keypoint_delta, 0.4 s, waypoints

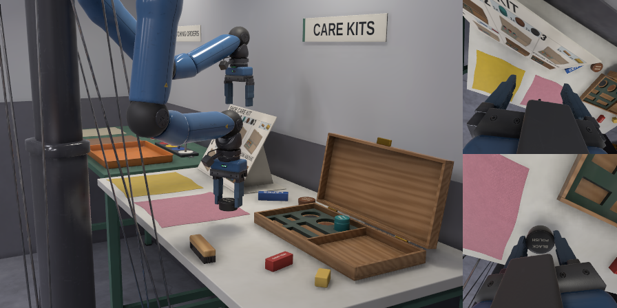R -9 448 1506, -1 100 0, 87 1 -50, 55. L 26 213 1945, 0 100 0, 67 0 -74, 94. Base. Camera 525, 0 20 98, 100 0 0

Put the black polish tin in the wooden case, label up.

R640487532503500492501499509 L501500500 B500500500
